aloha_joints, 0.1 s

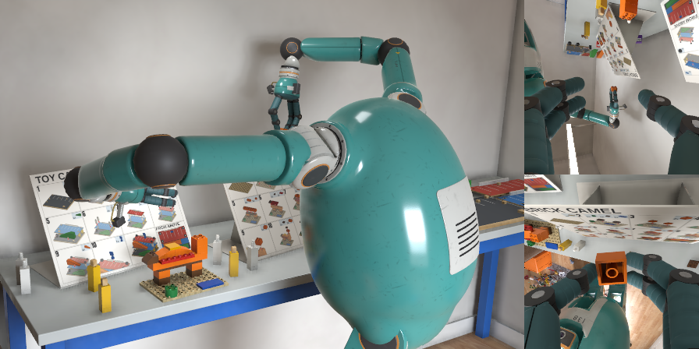R joints 133 86 -108 100 130 -83 134, 444 -275 352, -7 26 -96, -18 -95 -24, 28, tips 0 -22 145, 12 22 147, -12 23 147. L joints 52 96 -54 98 -7 69 -15, 413 274 271, 0 -95 -30, 100 0 -1, 58, tips 0 38 146, 12 -37 147, -12 -37 147. Torso joints 455. Base. Camera -663 1362 714, 57 -79 -25, -81 -59 3
[0.905, 1.672, -0.946, 1.703, -0.116, 1.198, -0.262, 0.46, 0.000, 0.038, 0.146, 0.012, -0.037, 0.147, -0.012, -0.037, 0.147, 2.329, 1.506, -1.877, 1.741, 2.265, -1.452, 2.334, 0.22, 0.000, -0.022, 0.145, 0.012, 0.022, 0.147, -0.012, 0.023, 0.147, 0.455, 0.000, 0.000, 0.000]

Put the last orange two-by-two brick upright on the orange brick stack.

[0.848, 1.628, -0.911, 1.694, -0.028, 1.209, -0.439, 0.46, 0.000, 0.038, 0.146, 0.012, -0.037, 0.147, -0.012, -0.037, 0.147, 2.309, 1.475, -1.839, 1.781, 2.309, -1.382, 2.248, 0.10, 0.000, -0.015, 0.143, 0.012, 0.016, 0.145, -0.012, 0.018, 0.146, 0.454, 0.000, 0.000, -0.001]
